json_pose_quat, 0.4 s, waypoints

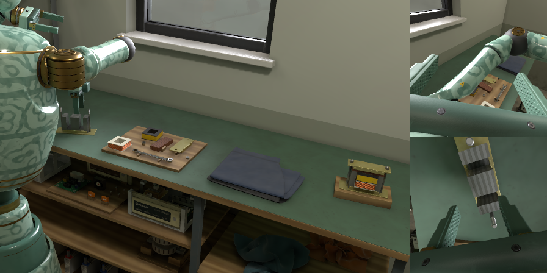R 491 -28 114, 2 0 -100, 98 20 2, 56. L 400 -10 471, 38 -91 -18, -92 -35 -15, 110. Base. Camera -1065 -927 815, 89 20 -42, 25 -97 7
{"right": {"position": [0.491, -0.028, 0.114], "rotation": [0.008, 0.631, 0.775, 0.004], "gripper": 0.056}, "left": {"position": [0.400, -0.010, 0.471], "rotation": [0.316, 0.604, -0.473, 0.559], "gripper": 0.110}, "base": [0.000, 0.000, 0.000]}

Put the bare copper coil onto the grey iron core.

{"right": {"position": [0.460, -0.116, 0.134], "rotation": [0.005, 0.692, 0.722, 0.001], "gripper": 0.088}, "left": {"position": [0.400, -0.011, 0.471], "rotation": [0.315, 0.604, -0.473, 0.559]}}
